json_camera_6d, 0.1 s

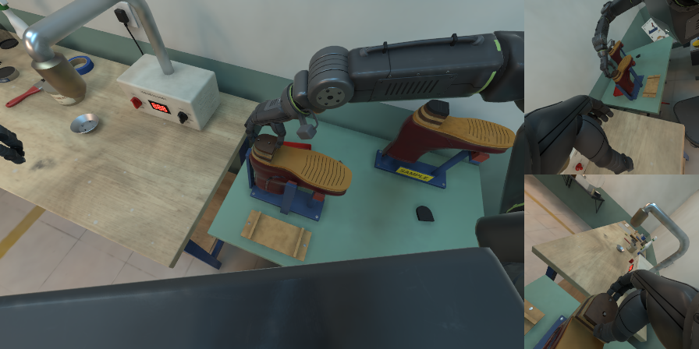R 7 -79 493, -2 52 86, -93 -32 17, 45, tips 13 8 104, 20 67 105, 5 66 105, -8 36 47, -18 35 43. L -383 -8 292, 0 49 87, -84 47 -26, 66, tips 13 0 105, 18 -79 105, 3 -79 105, -10 -79 102, -23 -79 90. Base. Head -5 61. Camera 661, 0 -49 -87
{"right": {"position": [0.007, -0.079, 0.493], "rotation": [-0.366, 0.793, -0.487, -0.930, -0.325, 0.170], "gripper": 0.045, "thumb": [0.013, 0.008, 0.104], "index": [0.020, 0.067, 0.105], "middle": [0.005, 0.066, 0.105], "ring": [-0.008, 0.036, 0.047], "little": [-0.018, 0.035, 0.043]}, "left": {"position": [-0.383, -0.008, 0.292], "rotation": [0.538, 0.735, -0.413, -0.843, 0.469, -0.263], "gripper": 0.066, "thumb": [0.013, 0.000, 0.105], "index": [0.018, -0.079, 0.105], "middle": [0.003, -0.079, 0.105], "ring": [-0.010, -0.079, 0.102], "little": [-0.023, -0.079, 0.090]}, "base": [0.000, 0.000, 0.000], "head": [-0.095, 1.060]}

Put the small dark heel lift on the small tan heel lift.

{"right": {"position": [0.007, -0.079, 0.494], "rotation": [-0.366, 0.793, -0.487, -0.930, -0.325, 0.170], "gripper": 0.031, "thumb": [0.013, 0.023, 0.103], "index": [0.019, 0.059, 0.104], "middle": [0.005, 0.059, 0.104], "ring": [-0.009, 0.036, 0.047], "little": [-0.018, 0.035, 0.042]}, "left": {"position": [-0.383, -0.008, 0.292], "rotation": [0.538, 0.735, -0.413, -0.843, 0.469, -0.263], "gripper": 0.067, "thumb": [0.013, 0.001, 0.105], "index": [0.018, -0.079, 0.105], "middle": [0.003, -0.079, 0.105], "ring": [-0.011, -0.079, 0.102], "little": [-0.024, -0.080, 0.090]}, "base": [0.000, 0.000, 0.000], "head": [-0.095, 1.060]}
